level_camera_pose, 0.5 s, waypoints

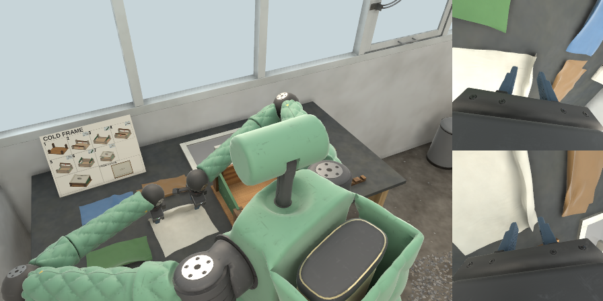R -169 1179 1078, -15 94 30, -41 -34 85, 41. L -333 1178 1002, -15 94 31, -40 -34 85, 41. Base. Camera 1235, -2 63 77, 100 3 0
R458795520485594530459466585041 L417795500485594531460466585041 B500500500

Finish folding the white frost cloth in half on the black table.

R461790514492598518458480588044 L419790495492598518458480588044
